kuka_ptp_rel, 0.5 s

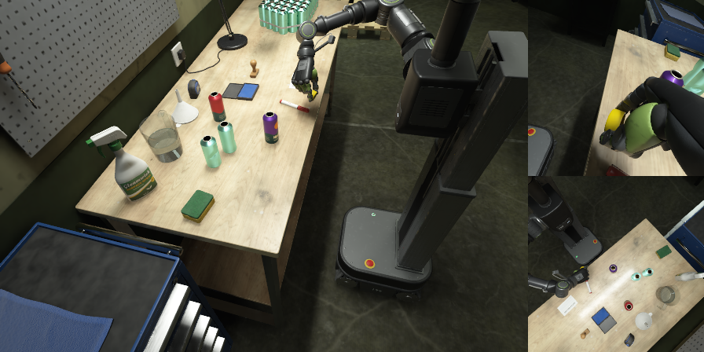R joints 126 60 52 100 -34 -70 -44, 410 -102 991, -37 6 -93, 26 96 -4, 16, tips 17 33 114, 17 80 113, 7 50 62, -12 48 55, -26 46 51. Torso joints 758. Camera 260 869 1661, 24 -61 -75, -96 -28 -8

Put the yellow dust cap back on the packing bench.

PTP_REL {A1 -18.50, A2 -19.33, A3 3.52, A4 -29.95, A5 15.13, A6 -4.80, A7 -5.06}
GRIP(1.2)
